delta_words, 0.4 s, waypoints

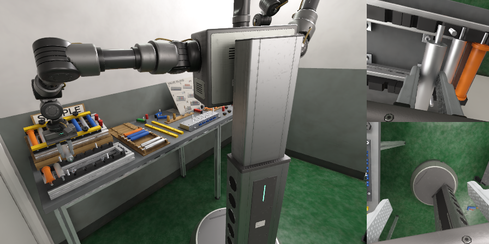R 430 102 1117, 0 100 0, 92 0 -40, 110. L -534 392 689, -4 100 5, -74 0 -67, 24. Base. Camera 525, -3 38 93, 100 7 0

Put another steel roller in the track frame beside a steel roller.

R right 0 L left 7 down 44 near 2 tipaway 0 close 10 B500500500
